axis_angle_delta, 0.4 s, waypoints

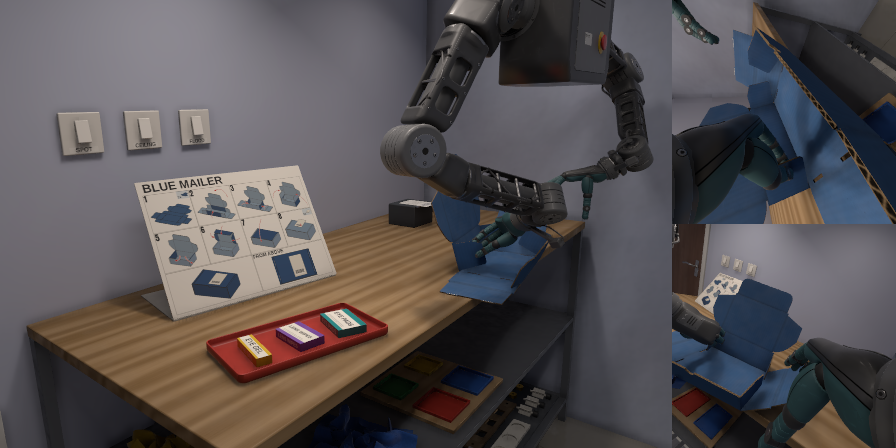R -2 -186 913, 24 33 -91, 93 17 31, 96, tips 15 -12 123, 21 106 124, 4 106 125, -13 107 122. L 107 92 831, 69 33 -64, -36 93 9, 0, tips 15 -39 124, 17 -52 125, 5 -51 124, -13 -49 122. Base. Camera -395 1251 1194, 62 -75 -23, -77 -64 -2

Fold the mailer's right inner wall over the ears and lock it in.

right position: 0.0 -5.6 -1.9; rotation: 0.43 -0.38 -0.82 16.7; thumb: 0.0 -0.1 0.0; index: 0.1 -0.1 0.0; middle: -0.1 0.1 0.0; ring: 0.0 0.0 -0.1
left position: 0.0 0.0 0.0; rotation: -0.38 -0.90 0.24 0.3; thumb: 0.3 -2.6 -1.2; index: 0.2 1.4 -0.6; middle: 0.0 0.5 -0.2; ring: 0.2 0.9 -0.5
base: 0.0 0.0 0.0
